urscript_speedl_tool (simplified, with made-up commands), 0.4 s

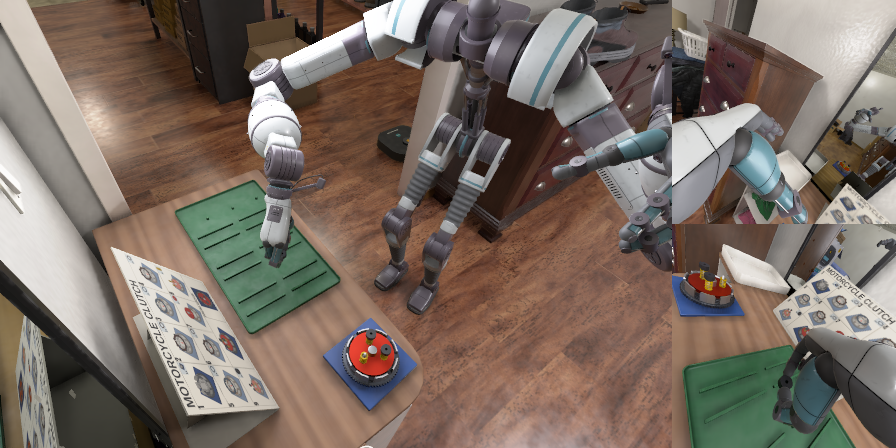R -109 810 628, -1 100 -2, -25 -2 -97, 9, tips 24 36 133, 27 76 135, 9 56 78. L 380 342 381, -82 54 -19, -17 9 98, 119, tips 21 13 152, 30 -130 154, 6 -130 154. Base. Camera 899, 4 73 68, 100 -5 0

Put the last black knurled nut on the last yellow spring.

right: speedl(in_tool([0.185, 0.145, -0.016, 0.01, 0.02, -0.36]), a=5)
right: rq_move(255)
right: set_thumb([0.000, 0.000, 0.000])
right: set_index([0.000, 0.000, 0.000])
right: set_middle([0.000, 0.000, 0.000])
left: speedl(in_tool([0.000, 0.000, 0.000, 0.00, 0.00, 0.00]), a=5)
left: rq_move(0)
left: set_thumb([0.000, 0.000, 0.000])
left: set_index([0.000, 0.000, 0.000])
left: set_middle([0.000, 0.000, 0.000])
set_base([0.000, 0.000, 0.000])
